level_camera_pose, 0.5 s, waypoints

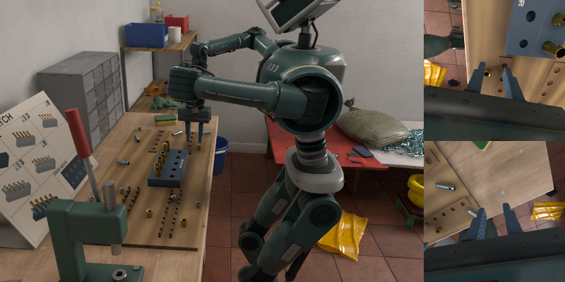R -45 465 1410, 0 100 0, 31 0 95, 32. L -50 523 1134, 0 100 0, -98 0 19, 33. Base. Camera 598, 1 42 91, 100 -3 0
R489616603500600500531500595032 L488631534500600500402500519033 B500500500

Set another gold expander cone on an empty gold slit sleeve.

R489616602 L490635536500600500403500522033
